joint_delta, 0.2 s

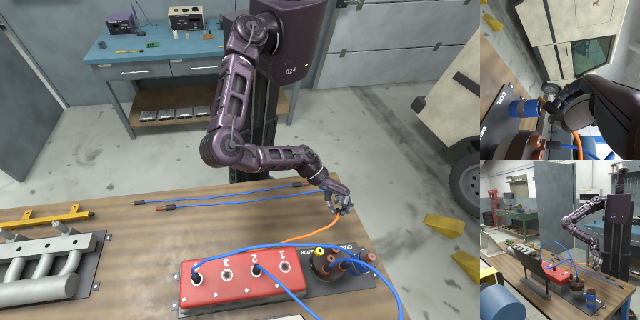R joints 59 45 -106 114 -21 -57 56, 492 -99 191, 62 -25 -74, 60 77 24, 10, tips 14 28 104, 20 52 104, 5 50 104, -8 36 47, -18 35 42. Torso joints 897. Base. Camera 588 -510 803, -54 34 -77, 53 85 -1

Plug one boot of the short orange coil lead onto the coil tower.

R522465480448465521458490t500512496i499494498m500496498r500500499l500500500
